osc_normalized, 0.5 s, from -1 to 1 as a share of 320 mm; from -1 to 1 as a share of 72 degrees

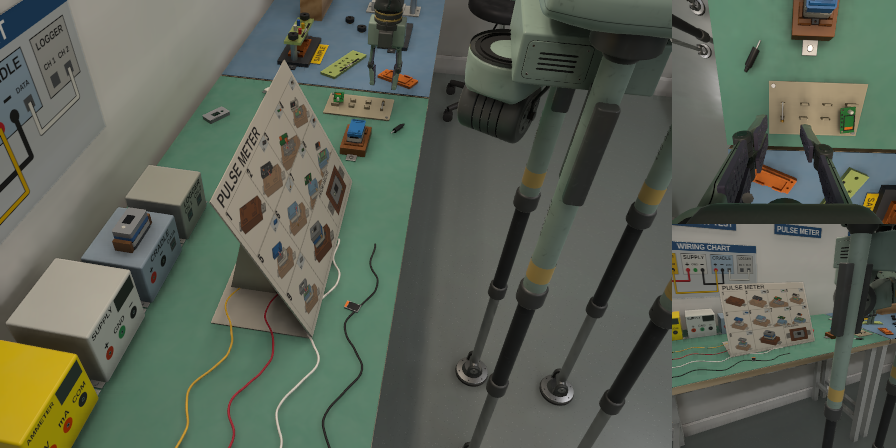R 467 -370 843, 0 1 -100, 100 3 0, 41. Base. Camera 330 922 1550, 14 -72 -68, -98 -20 1

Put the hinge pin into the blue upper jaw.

[-0.005, -0.025, -0.064, 0.000, 0.000, 0.000, 0.31, 0.000, 0.000, 0.000]
